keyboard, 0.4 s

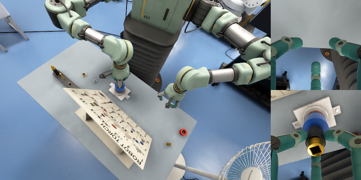R -12 608 334, 0 100 0, -3 0 100, 32, tips 0 -25 146, 21 11 146, -21 13 146. L 255 629 246, 0 100 1, -100 0 7, 50, tips 0 33 147, 29 -17 146, -28 -17 147. Base. Camera 744, 11 90 42, 99 -12 0

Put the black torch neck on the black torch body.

R> a43 r42 w9 q1 x8 thumb 0 6 -2 index -7 -3 -2 middle 7 -5 -2 L> d35 f17 s48 q34
